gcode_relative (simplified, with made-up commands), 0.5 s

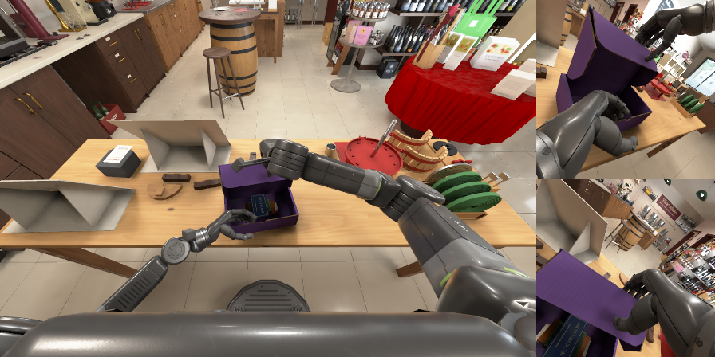R 460 4 1036, 22 5 -98, 96 18 22, 48, tips 14 14 125, 21 77 125, 4 77 125, -12 77 122, -28 80 109. L 304 57 909, -7 -93 -36, -100 8 -2, 45, tips 15 -17 124, 21 -77 125, 4 -77 125, -13 -77 122, -28 -79 109. Base. Head 0 52. Camera 65 0 1464, 62 0 -78, 0 -100 0

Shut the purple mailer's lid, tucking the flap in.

T1 G91 G1 X-25.8 Y-4.0 Z-20.9 A-0.4 B0.8 C-0.1 S23.4
T1 M100 (thumb) 0.0 10.2 -1.4
T1 M100 (index) 0.2 -5.0 -0.7
T1 M100 (middle) 0.0 -3.9 -0.9
T1 M100 (ring) 0.0 -7.9 0.1
T1 M100 (little) -0.1 -8.1 0.3
T2 G91 G1 X-0.4 Y-0.1 Z0.1 A0.0 B0.0 C0.0 S44.3
